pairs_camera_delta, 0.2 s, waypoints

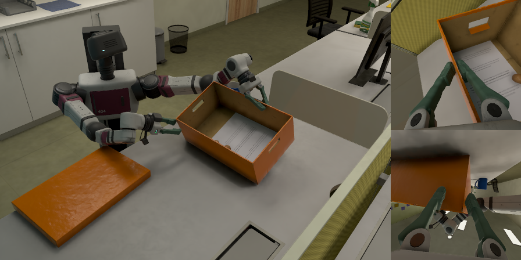R -86 -14 1432, 80 10 59, -38 -67 64, 44. L 277 -95 1373, 54 84 -10, -82 48 -31, 4. Camera 1683, 2 -82 -58

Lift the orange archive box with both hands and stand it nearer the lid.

R: position x=+0 y=+0 z=+0 | L: position x=-1 y=-1 z=+0 rotation rx=-0.1 ry=-0.1 rz=+0.2 grip=-3
